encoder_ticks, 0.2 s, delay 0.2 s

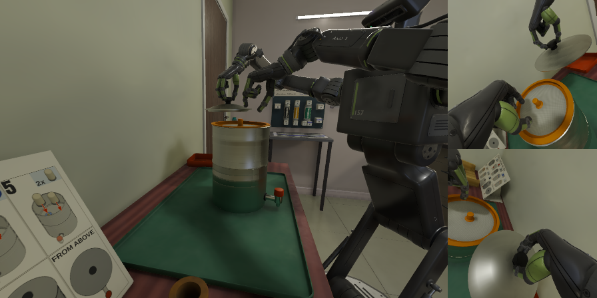R joints 125 68 -103 100 95 -72 19, 498 -331 380, 0 0 -100, 97 26 0, 28, tips 15 24 124, 23 66 125, 7 69 125, -10 43 56, -22 41 51. L joints 93 18 -74 104 57 -69 50, 491 -95 350, 22 -18 -96, -74 61 -28, 18, tips 15 -23 125, 15 -70 125, 6 -44 75, -10 -40 66, -22 -39 60. Torso joints 471. Base. Camera 766 503 359, -28 -93 -23, -96 28 1
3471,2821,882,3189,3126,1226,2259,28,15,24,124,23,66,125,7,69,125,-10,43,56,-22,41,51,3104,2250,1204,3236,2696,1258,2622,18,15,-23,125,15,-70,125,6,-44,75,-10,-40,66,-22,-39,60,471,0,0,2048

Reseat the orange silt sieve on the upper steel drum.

3474,2844,886,3174,3129,1215,2232,14,18,52,115,22,56,122,6,53,119,-10,43,56,-21,41,52,3138,2109,1193,2985,2845,1215,2464,18,15,-23,125,15,-70,125,6,-44,74,-10,-40,66,-21,-39,60,471,0,0,2048
